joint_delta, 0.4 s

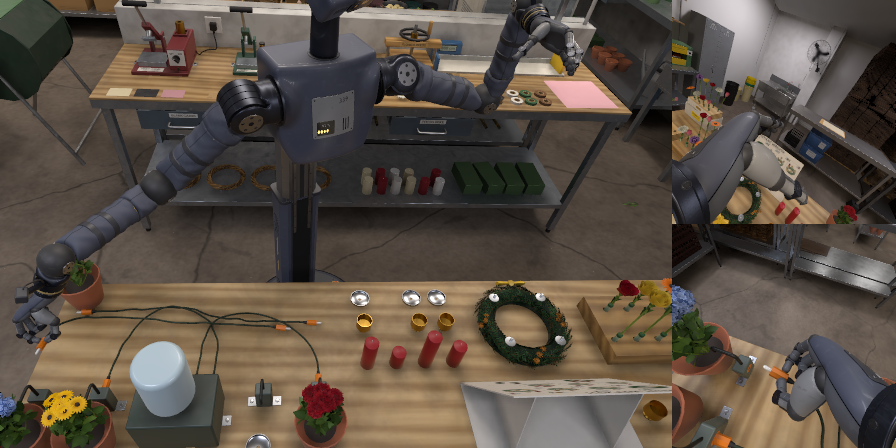R joints -20 41 57 73 25 -68 76, 233 -805 146, 46 2 -89, -43 -87 -24, 3, tips 19 33 108, 18 58 108, 7 45 62, -11 43 56, -22 42 51. L joints 29 66 45 118 94 -88 72, 386 381 706, 48 -78 -40, -88 -44 -20, 96, tips 15 12 123, 21 -106 124, 4 -106 125, -13 -107 122, -28 -104 102. Torso joints 896. Base. Camera 993 -514 1114, -60 38 -71, 48 88 7

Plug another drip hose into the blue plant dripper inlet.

R509514497471508513483497t503527481i506476480m500500500r500500500l500500500 L500500501500500500500500 B500500500
